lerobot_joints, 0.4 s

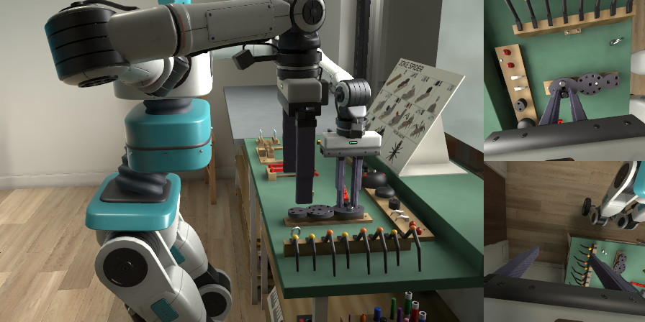R joints 48 106 -35 127 -73 95 -153, 280 -423 225, 0 0 -100, 0 100 0, 128. L joints 89 -10 -106 64 -84 75 -16, 454 -104 44, -1 0 -100, -100 -2 1, 21. Torso joints 327. Base. Camera 161 -1146 497, 4 95 -31, 100 -5 -2
{"right_j1.pos": 48.3, "right_j2.pos": 105.7, "right_j3.pos": -35.0, "right_j4.pos": 127.0, "right_j5.pos": -73.0, "right_j6.pos": 94.9, "right_j7.pos": -152.8, "right_grip.pos": 100, "left_j1.pos": 88.6, "left_j2.pos": -10.0, "left_j3.pos": -106.3, "left_j4.pos": 63.5, "left_j5.pos": -83.5, "left_j6.pos": 75.0, "left_j7.pos": -16.1, "left_grip.pos": 17, "t1.pos": 326.8, "forward.pos": 0.0, "left.pos": 0.0, "turn_left.pos": 0.0}

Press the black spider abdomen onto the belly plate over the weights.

{"right_j1.pos": 48.3, "right_j2.pos": 105.7, "right_j3.pos": -35.0, "right_j4.pos": 127.0, "right_j5.pos": -73.0, "right_j6.pos": 94.9, "right_j7.pos": -152.8, "right_grip.pos": 100, "left_j1.pos": 91.0, "left_j2.pos": -9.2, "left_j3.pos": -104.7, "left_j4.pos": 64.9, "left_j5.pos": -82.3, "left_j6.pos": 77.0, "left_j7.pos": -16.2, "left_grip.pos": 17, "t1.pos": 326.9, "forward.pos": -0.1, "left.pos": 0.0, "turn_left.pos": 0.0}
